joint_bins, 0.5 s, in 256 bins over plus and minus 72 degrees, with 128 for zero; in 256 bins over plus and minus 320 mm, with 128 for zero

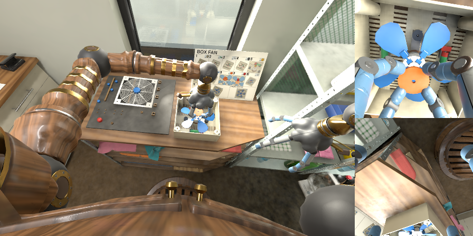R joints -69 -55 90 144 73 -109 -75, 366 -420 212, 9 15 -99, -25 96 12, 195, tips 0 -110 179, 109 0 179, 0 109 179, -109 0 179. L joints 19 76 -100 106 74 -84 -38, 554 -69 119, 0 0 -100, 60 80 0, 46, tips 0 33 178, 33 1 178, 0 -33 178, -33 0 178. Torso joints 413. Base. Head 6 60. Camera 101 3 820, 49 5 -87, 10 -100 0

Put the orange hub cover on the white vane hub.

128 128 128 128 128 128 128 255 128 128 128 128 128 128 128 128 128 128 128 128 127 125 123 125 124 132 127 41 128 128 128 128 128 128 128 128 128 128 128 128 128 128 128 128 128 128
